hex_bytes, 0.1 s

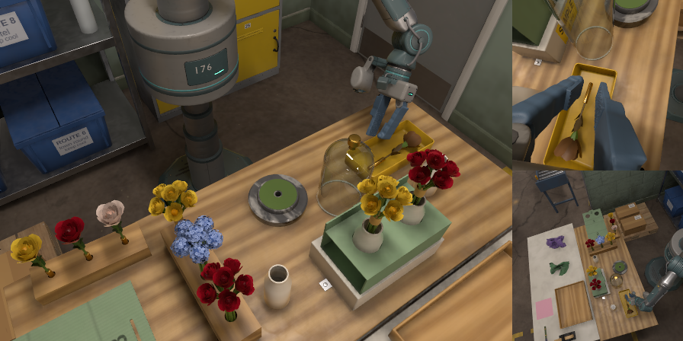R 305 777 758, -29 82 -49, -52 29 80, 25. Base. Camera 883, -1 78 63, 100 1 0

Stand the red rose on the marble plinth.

9518407CE7E17DA828BA1800800800
